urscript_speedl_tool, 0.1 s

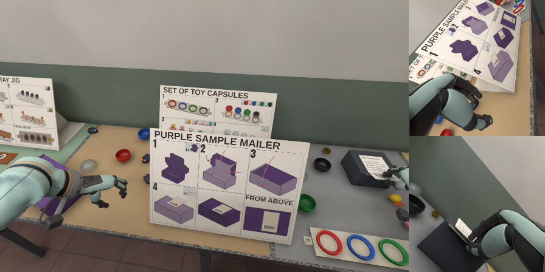R 575 521 365, 9 80 60, 12 -60 79, 3, tips 13 31 104, 18 46 105, 3 47 105. L -251 475 272, 3 100 3, -75 4 -66, 33, tips 13 -17 105, 18 -62 105, 3 -62 105. Base. Camera 1408, -1 67 74, 100 1 0

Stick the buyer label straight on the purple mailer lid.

speedl(in_tool([-0.003, 0.083, -0.049, 0.00, 0.00, 0.00]), a=5) # right
rq_move(255) # right
set_thumb([0.000, 0.000, 0.000]) # right
set_index([-0.003, -0.012, -0.011]) # right
set_middle([0.000, 0.000, 0.000]) # right
speedl(in_tool([0.000, 0.000, 0.000, 0.00, 0.00, 0.00]), a=5) # left
rq_move(152) # left
set_thumb([0.000, 0.000, 0.000]) # left
set_index([0.000, 0.000, 0.000]) # left
set_middle([0.000, 0.000, 0.000]) # left
set_base([0.000, 0.000, 0.00])
